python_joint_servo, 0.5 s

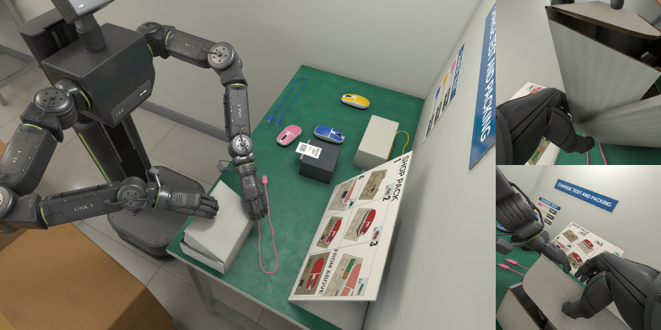R joints 68 72 -76 118 47 -27 51, 551 -205 936, 34 37 -87, 85 27 45, 44, tips 13 10 104, 18 67 106, 3 68 105, -11 68 102, -23 70 92. L joints 94 3 -124 67 31 -11 72, 654 -115 855, 38 -18 -91, -53 76 -37, 44, tips 13 -11 104, 17 -68 105, 3 -67 105, -10 -68 102, -23 -70 92. Torso joints 645. Base. Camera 870 -537 1676, -30 55 -78, 88 48 -1
right.servo_j([1.189, 1.250, -1.330, 2.058, 0.825, -0.466, 0.898])
right.gripper.move(0.044)
right.move_thumb(0.013, 0.010, 0.104)
right.move_index(0.018, 0.067, 0.106)
right.move_middle(0.003, 0.068, 0.105)
right.move_ring(-0.011, 0.068, 0.102)
right.move_little(-0.023, 0.070, 0.092)
left.servo_j([1.649, 0.059, -2.158, 1.161, 0.540, -0.195, 1.249])
left.gripper.move(0.044)
left.move_thumb(0.013, -0.011, 0.104)
left.move_index(0.017, -0.068, 0.105)
left.move_middle(0.003, -0.067, 0.105)
left.move_ring(-0.010, -0.068, 0.102)
left.move_little(-0.023, -0.070, 0.092)
torso.move(0.645)
base.move(0.000, 0.000, 0.000)

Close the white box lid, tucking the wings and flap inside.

right.servo_j([1.175, 1.225, -1.396, 2.026, 0.778, -0.448, 0.926])
right.move_thumb(0.011, 0.011, 0.104)
left.servo_j([1.660, 0.056, -2.176, 1.176, 0.480, -0.198, 1.329])
left.move_thumb(0.012, -0.011, 0.104)
left.move_index(0.017, -0.067, 0.105)
